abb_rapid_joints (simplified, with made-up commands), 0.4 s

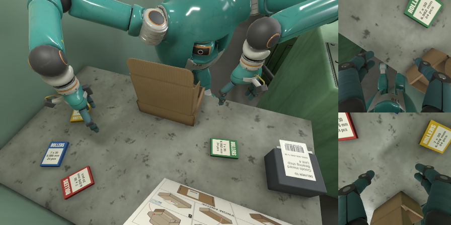R joints 93 134 -72 110 -66 82 -6, 327 -546 912, -1 1 -100, -99 -11 1, 89, tips 0 -54 145, 12 53 147, -12 53 147. L joints 137 37 -83 95 -71 86 -9, 448 -54 919, 0 0 -100, -9 -100 0, 90, tips 0 54 146, 12 -53 147, -12 -53 147. Torso joints 350. Base. Camera 732 -386 1378, -56 16 -81, 35 94 -5
T_ROB_R: MoveAbsJ [93.3,133.9,-72.3,110.0,-65.8,81.8,-5.6], v10, fine, tool0;
T_ROB_R: g_MoveTo 89.5;
T_ROB_R: Set_thumb [0.0,-54.0,145.5];
T_ROB_R: Set_index [11.5,52.6,146.8];
T_ROB_R: Set_middle [-11.5,52.6,146.7];
T_ROB_L: MoveAbsJ [136.5,36.8,-83.2,94.5,-70.9,86.0,-9.1], v10, fine, tool0;
T_ROB_L: g_MoveTo 89.7;
T_ROB_L: Set_thumb [0.0,54.1,145.7];
T_ROB_L: Set_index [11.5,-52.5,146.9];
T_ROB_L: Set_middle [-11.5,-52.9,147.0];
Set_torso [349.7];
Set_base [0.0,0.0,0.0];

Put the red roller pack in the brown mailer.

T_ROB_R: MoveAbsJ [90.4,113.6,-67.6,80.7,-71.2,87.8,-16.9], v300, fine, tool0;
T_ROB_R: g_MoveTo 89.6;
T_ROB_R: Set_thumb [0.0,-53.7,145.4];
T_ROB_R: Set_index [11.5,52.9,146.8];
T_ROB_R: Set_middle [-11.5,52.6,146.6];
T_ROB_L: g_MoveTo 90.4;
T_ROB_L: Set_thumb [0.0,54.4,145.7];
T_ROB_L: Set_index [11.5,-52.3,146.9];
T_ROB_L: Set_middle [-11.5,-53.3,146.9];
Set_base [0.0,-0.1,0.0];
